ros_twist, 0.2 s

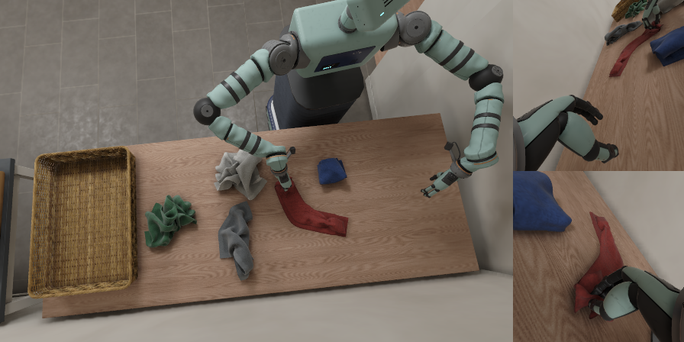R 459 -281 21, -12 -2 -99, 97 19 -12, 0, tips 13 36 102, 19 48 104, 3 48 104. L 609 226 151, 0 0 -100, -64 77 0, 46, tips 13 -10 105, 18 -69 106, 3 -69 106. Base. Camera 620 -420 1186, -19 3 -98, 22 98 -1

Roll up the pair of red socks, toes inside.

right_twist: {linear: {x: 0.027, y: 0.002, z: 0.033}, angular: {x: -0.11, y: 0.53, z: -0.01}}
right_gripper: {position: 0.000}
right_thumb: {thumb_x: 0.000, thumb_y: 0.000, thumb_z: 0.000}
right_index: {index_x: 0.000, index_y: 0.000, index_z: 0.000}
right_middle: {middle_x: 0.000, middle_y: 0.000, middle_z: 0.000}
left_twist: {linear: {x: 0.000, y: 0.000, z: 0.000}, angular: {x: 0.00, y: 0.00, z: 0.00}}
left_gripper: {position: 0.046}
left_thumb: {thumb_x: 0.000, thumb_y: 0.000, thumb_z: 0.000}
left_index: {index_x: 0.000, index_y: 0.000, index_z: 0.000}
left_middle: {middle_x: 0.000, middle_y: 0.000, middle_z: 0.000}
cmd_vel: {linear: {x: 0.000, y: 0.000}, angular: {z: 0.00}}
